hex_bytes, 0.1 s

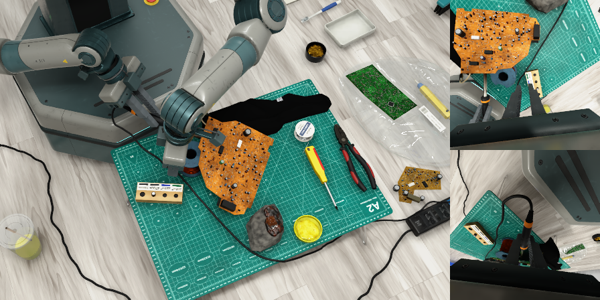R -152 1238 769, 50 84 -20, 38 0 93, 19. L -94 1201 610, -12 99 2, -12 1 -99, 20. Base. Camera 1584, 2 88 48, 100 -2 0

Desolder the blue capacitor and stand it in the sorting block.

800800800800800800FFF8D17347AD816785857D8D800800800
